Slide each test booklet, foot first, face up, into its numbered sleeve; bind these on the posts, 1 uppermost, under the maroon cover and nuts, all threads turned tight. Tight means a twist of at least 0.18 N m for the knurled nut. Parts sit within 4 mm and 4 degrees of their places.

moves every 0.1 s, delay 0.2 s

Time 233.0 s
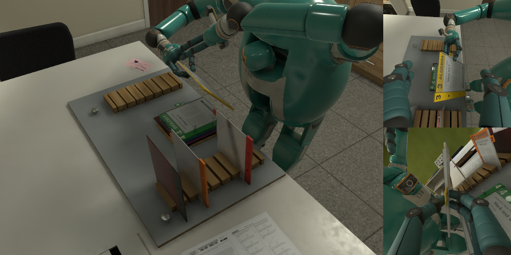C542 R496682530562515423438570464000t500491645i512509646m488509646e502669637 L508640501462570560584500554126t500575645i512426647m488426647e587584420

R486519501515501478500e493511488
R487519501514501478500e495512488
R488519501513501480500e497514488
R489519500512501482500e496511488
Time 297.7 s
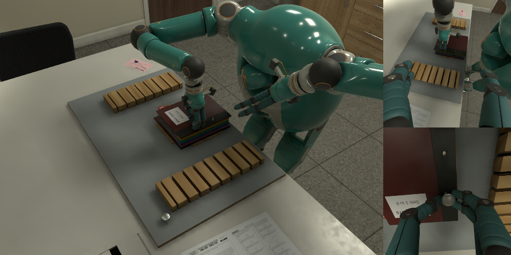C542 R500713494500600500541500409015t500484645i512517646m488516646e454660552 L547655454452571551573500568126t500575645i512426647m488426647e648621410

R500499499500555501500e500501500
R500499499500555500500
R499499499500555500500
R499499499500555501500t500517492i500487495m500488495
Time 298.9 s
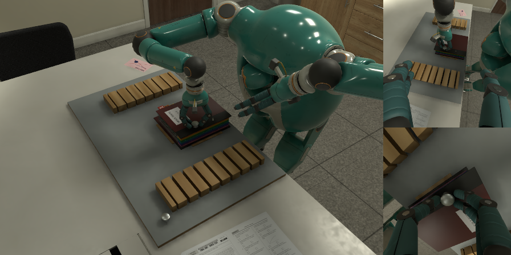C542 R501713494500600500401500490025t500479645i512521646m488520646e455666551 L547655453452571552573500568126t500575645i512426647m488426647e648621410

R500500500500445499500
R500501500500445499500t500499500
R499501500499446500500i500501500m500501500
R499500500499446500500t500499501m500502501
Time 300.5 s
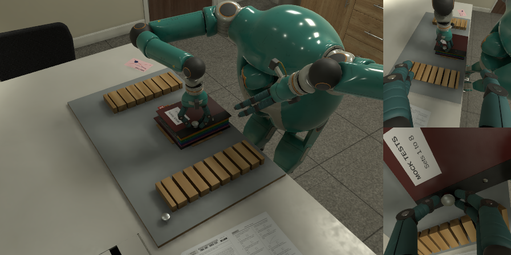C542 R500713493500600500596500528028t500477646i512522646m488522647e453657551 L547655454452571551573500568126t500575645i512426647m488426647e648621410

R500499500500446500500i500491501
R501500500500446500500t500506500i500495500m500494500
R501500500499445500500t500501500i500495500m500494500
R501500500499454500500t500509497i500492497m500494498
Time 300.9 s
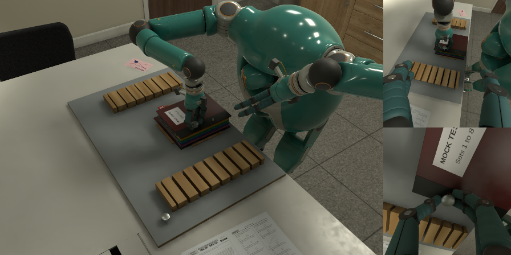C542 R500713493500600500544500590020t500481646i512517647m488519647e453655551 L547655454452571551573500568126t500575645i512426647m488426647e648621410

R500500500500475500500t500519492i500485494m500488495
Rt500519491
Rt500518492
R500500500500500500500
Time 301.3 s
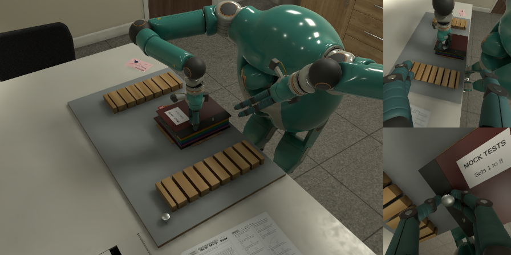C542 R501713493500600500492500600016t500482646i512515647m488516647e453654551 L547655454452571552573500568126t500575645i512426647m488426647e648621410

hold
R500499500500509500500
R500499500500530500500
R500500501500547500500
R500500501500554500500
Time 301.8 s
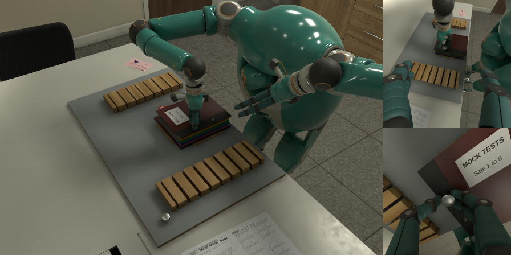C542 R501713493500600500504500600016t500483645i512515647m488516646e453654551 L547655453452571552573500568126t500575645i512426647m488426647e648621410

R500499501501555500500
R500499500501554500500e500500500
R500500500500554500500t500518492m500487495
R500500500500555501500t500519492i500485494
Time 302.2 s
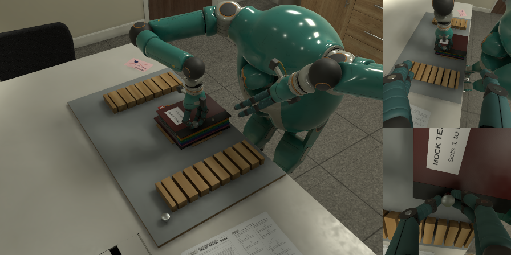C542 R500713493500600501575500566016t500483645i512515647m488516646e453656551 L547655453452571552573500568126t500575645i512426647m488426647e648621410

R500499500501555501500t500520491i500484494m500486495
R500499500500555500500
R500500500500555500500
R500499500500555500500t500522490i500483493m500485494
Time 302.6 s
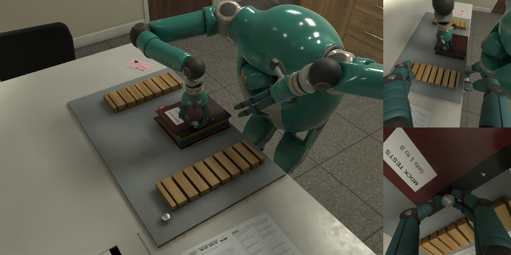C542 R500713494500600501599500490016t500483645i512515647m488516646e454657551 L547655454452571551573500568126t500575645i512426647m488426647e648621410

R500499499501554501500i500482493m500484494
R500500499501554501500t500524489i500481492m500483493e500501498
R500499499500555500500t500523489
R500499499500555500500
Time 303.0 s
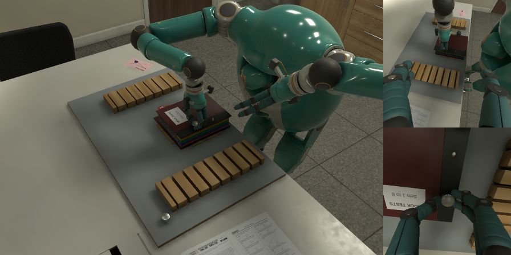C542 R501713494500600501560501420016t500483645i512515647m488516646e454660552 L547655454452571551573500568126t500575645i512426647m488426647e648621410

R500499499500555501500
R500499499500555501500
R499499499500555500500
R499499499501555500500
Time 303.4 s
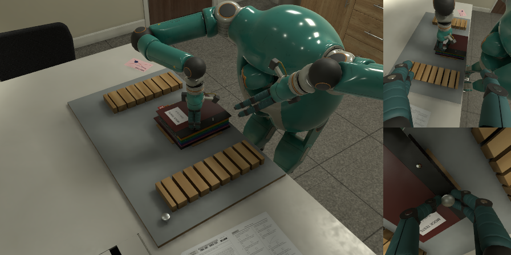C542 R501713494500600500481500402016t500483645i512515647m488516646e454661551 L547655454452571551573500568126t500575645i512426647m488426647e648621410

R499499499501555500500t500514494i500489496m500490496
R499499499500555500500t500503499i500498499m500498499e501502500
R499499499500555501500t500499500i500501500m500501500
R499500499501554501500t500498500i500503500m500503500
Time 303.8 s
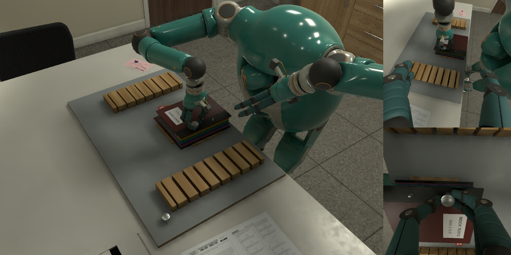C542 R501713494500600500414500448016t500482646i512515647m488516646e455664551 L547655453452571551573500568126t500575645i512426647m488426647e648621410

R500500499501537500500t500498499i500504500m500504500
R500500500500495500500t500496499i500506500m500505500
R500500501499460500500m500503500
R500500501500447500500t500498500m500502500
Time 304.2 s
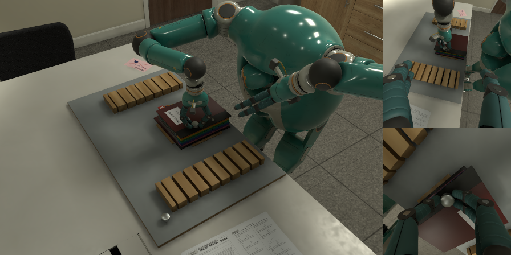C542 R501713493500600500400500506023t500479646i512518647m488520646e455666551 L547655453452571551573500568126t500575645i512426647m488426647e648621410

R500500501500445500500
R500500500500445499500
R500500501500446499500e498492501
R500500501500446500500
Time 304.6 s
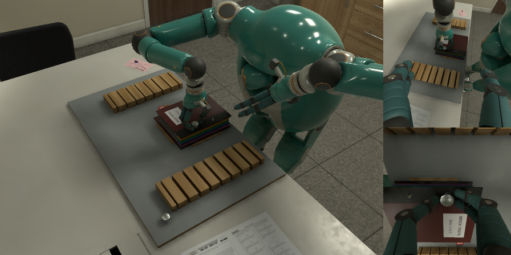C542 R501713493500600500425500433029t500476645i512522647m488522647e455664551 L547655453452571552573500568126t500575645i512426647m488426647e648621410

R499500500499445500500
R499500500499445499500
R500500500500446500500
R500500500500446500500
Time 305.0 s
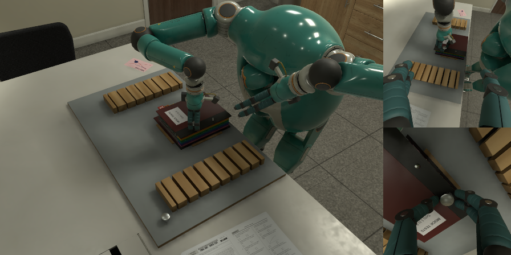C542 R500713493500600500499500400029t500476645i512522647m488522647e454661551 L547655454452571552573500568126t500575645i512426647m488426647e648621410

R500500500500445500500
R499500500500445500500e499493500
R499500499500445500500
R500500499500446499500
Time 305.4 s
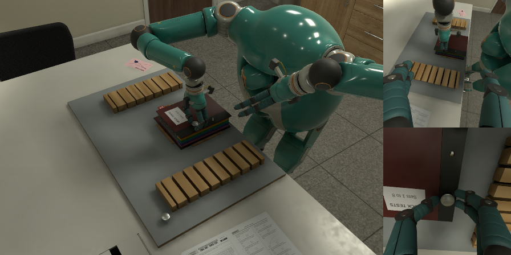C542 R500713494500600500573500432029t500476645i512522647m488522647e454660551 L547655454452571552573500568126t500575645i512426647m488426647e648621410

R500500500499446499500
R500500500499445500500
R500500500500445500500
R500500499500445500500
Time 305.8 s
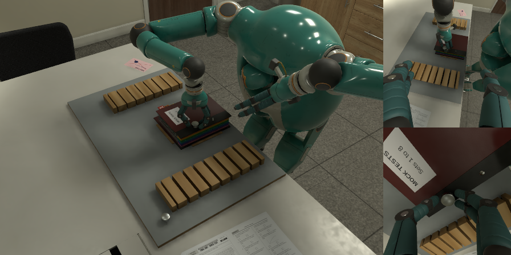C542 R500713493500600500600500508029t500476645i512522647m488522647e453658552 L547655453452571552573500568126t500575645i512426647m488426647e648621410

R500500499499445500500t500506500i500494500m500495500e500493499
R501500500499446499500t500510500
R501500500500446500500t500505500i500494500m500495500
R500500500500445500500t500499500i500494500m500495500
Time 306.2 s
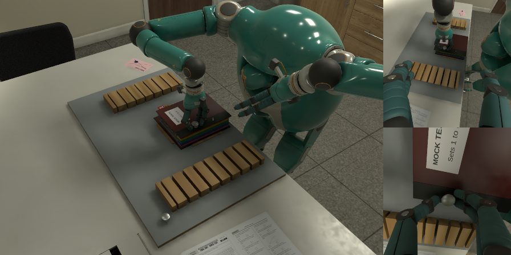C542 R500713493500600500561500579024t500479645i512520647m488520647e453656551 L547655453452571551573500568126t500575645i512426647m488426647e648621410

R500500500500454500500t500504498i500496498m500498499
R500500500500475500500t500517493i500489495m500490496
Rt500527488i500482492m500483493
Rt500529485i500479490m500480491
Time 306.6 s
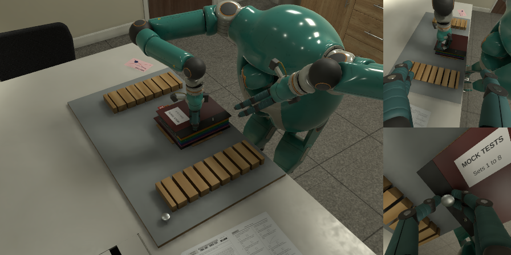C542 R501713493500600500494500600018t500481645i512516647m488517646e453654551 L547655454452571552573500568126t500575645i512426647m488426647e648621410

Rt500528485i500478490m500479491
R500499501500509500500
R500499501500530500500
R500499501500548500500
